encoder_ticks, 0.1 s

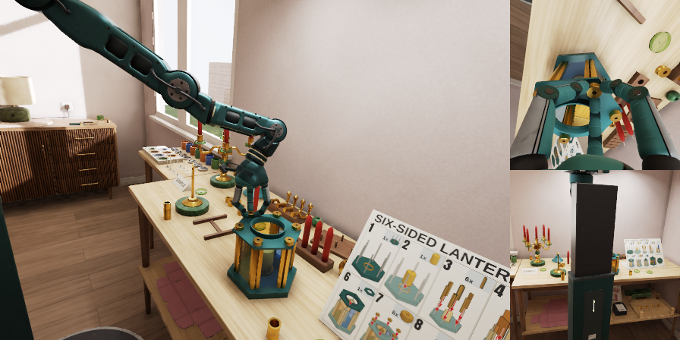R joints 40 51 26 -17 -108 -29, 440 -338 173, 8 -2 -100, 98 -20 9, 20, tips 0 -19 152, 15 9 152, -16 9 152. Torso joints 832. Base. Camera -92 -797 544, 72 62 -33, 67 -73 9
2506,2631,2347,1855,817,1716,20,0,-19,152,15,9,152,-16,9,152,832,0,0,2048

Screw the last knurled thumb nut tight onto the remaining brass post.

2538,2620,2379,2028,770,2009,5,0,-8,146,1,1,144,-3,2,144,832,0,0,2048
